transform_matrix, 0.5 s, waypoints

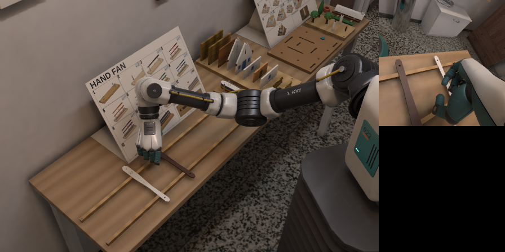R 507 -354 848, -3 1 -100, 21 98 1, 9, tips 17 29 106, 18 64 108, 6 43 74, -10 40 66, -21 39 59. Base. Camera 614 499 1866, -17 -68 -72, -97 24 0
matrix: -0.976 0.215 -0.034 0.507 0.215 0.977 0.013 -0.354 0.036 0.006 -0.999 0.848; gripper: 0.009; thumb: 0.017 0.029 0.106; index: 0.018 0.064 0.108; middle: 0.006 0.043 0.074; ring: -0.010 0.040 0.066; little: -0.021 0.039 0.059
base: 0.000 0.000 0.000

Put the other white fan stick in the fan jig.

matrix: -0.976 0.216 -0.033 0.508 0.215 0.976 0.014 -0.355 0.036 0.007 -0.999 0.847; thumb: 0.017 0.030 0.106; index: 0.017 0.064 0.108
base: 0.000 0.000 0.097
